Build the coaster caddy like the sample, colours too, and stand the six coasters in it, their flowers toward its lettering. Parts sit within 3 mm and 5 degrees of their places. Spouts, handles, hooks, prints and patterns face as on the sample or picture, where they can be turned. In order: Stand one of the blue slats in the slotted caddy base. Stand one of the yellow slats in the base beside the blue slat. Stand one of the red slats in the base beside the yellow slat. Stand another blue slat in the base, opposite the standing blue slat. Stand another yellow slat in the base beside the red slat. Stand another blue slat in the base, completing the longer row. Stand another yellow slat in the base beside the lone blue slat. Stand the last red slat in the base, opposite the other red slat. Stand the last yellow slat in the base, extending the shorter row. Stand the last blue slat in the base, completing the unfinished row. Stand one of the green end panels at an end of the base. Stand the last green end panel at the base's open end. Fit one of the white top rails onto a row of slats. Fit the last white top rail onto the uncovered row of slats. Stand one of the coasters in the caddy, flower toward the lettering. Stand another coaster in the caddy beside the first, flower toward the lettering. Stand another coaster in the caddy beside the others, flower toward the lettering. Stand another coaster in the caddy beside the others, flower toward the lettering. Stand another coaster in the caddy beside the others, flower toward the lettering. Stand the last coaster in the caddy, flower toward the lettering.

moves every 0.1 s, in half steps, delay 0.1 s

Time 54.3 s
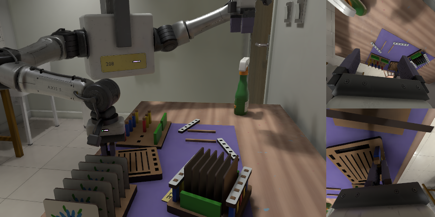C519 R462590408500600501401501486009e386529434 L571512492500600500511500401094e592487569

hold
R495524506502500501500
R499504502500500500512
R500500500
hold
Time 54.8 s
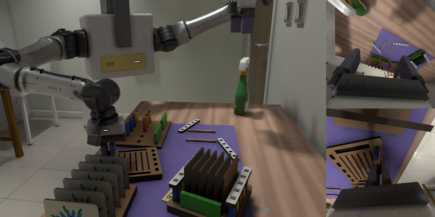C519 R462590408501600500401501486009e386530434 L571512493500600500511500401094e592487569

hold
hold
hold
R500496503
R501476506500502500500
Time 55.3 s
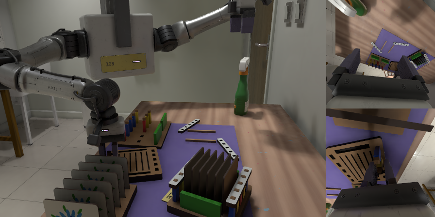C519 R462590408501600501401501486021e386530434 L571512493500600500511500401094e592487569

R502458517500504500500e490472500
R502464551500510500503
R503480588499516502500
R503490609500520500500
R505492610500520500500
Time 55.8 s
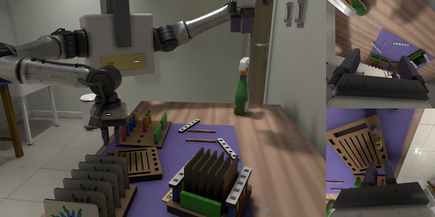C519 R463582424501600500400501497021e382525434 L571512493500600500511500401094e592487569

R505492608502520501503e506496499
R505492608502518501500e510492498
R504492605500518500500
R505494595500518500500
R504504568502512501500
